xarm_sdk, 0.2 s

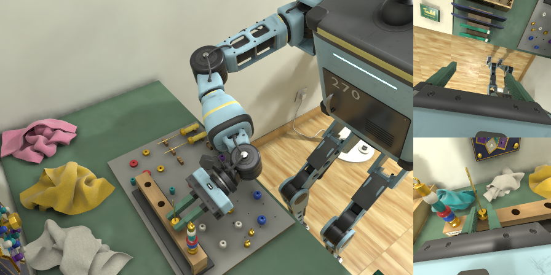R 670 -29 102, 94 -1 -35, 0 -100 1, 22. L 356 325 352, 0 0 -100, 0 -100 0, 110. Base. Camera 821 311 743, -40 -57 -72, -82 57 0
right.set_servo_cartesian([669.6, -28.9, 101.8, 178.9, -69.8, 0.8])
right.set_gripper_position(171)
left.set_servo_cartesian([356.1, 324.8, 352.2, 180.0, 0.0, -0.1])
left.set_gripper_position(850)
base.move(0.0, 0.0, 0.0)

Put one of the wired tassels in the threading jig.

right.set_servo_cartesian([669.6, -28.9, 93.8, 178.9, -69.8, 0.8])
right.set_gripper_position(279)
base.move(0.0, -0.2, 0.0)
